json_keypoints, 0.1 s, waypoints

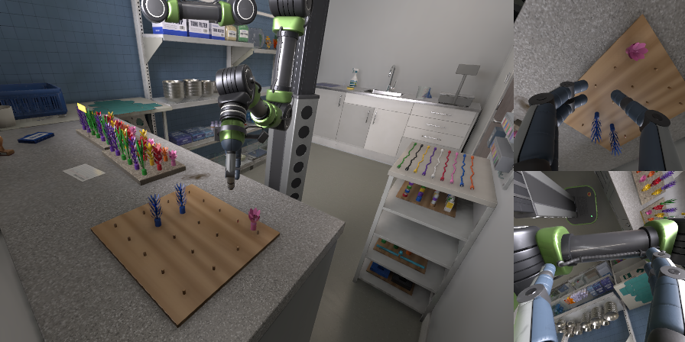R 258 -222 1550, 0 0 -100, 100 0 0, 126, tips 0 -75 146, 12 74 147, -12 74 147. L 377 511 1029, 0 0 -100, 40 92 0, 33, tips 0 25 146, 12 -24 147, -12 -24 146. Base. Camera 558 1020 1324, -40 -80 -45, -91 41 6
{"right": {"points": [257.9, -222.0, 1670.0, 184.6, -222.0, 1550.1, 330.7, -222.0, 1549.9], "thumb": [0.0, -74.8, 145.6], "index": [11.5, 73.6, 146.7], "middle": [-11.5, 73.6, 146.7]}, "left": {"points": [376.6, 511.4, 1148.8, 387.1, 535.0, 1028.7, 366.2, 486.7, 1028.9], "thumb": [0.0, 25.4, 145.5], "index": [11.5, -24.3, 146.8], "middle": [-11.5, -24.3, 146.3]}, "base": [0.0, 0.0, 0.000]}

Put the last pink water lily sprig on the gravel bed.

{"right": {"points": [257.8, -222.6, 1669.8, 184.6, -222.6, 1549.9, 330.7, -222.6, 1549.7]}, "left": {"points": [349.7, 584.3, 1144.0, 360.1, 609.2, 1024.1, 339.1, 560.5, 1023.9], "thumb": [0.0, 25.7, 145.6], "index": [11.5, -24.7, 146.8], "middle": [-11.5, -24.4, 146.3]}, "base": [0.2, 0.0, -0.001]}
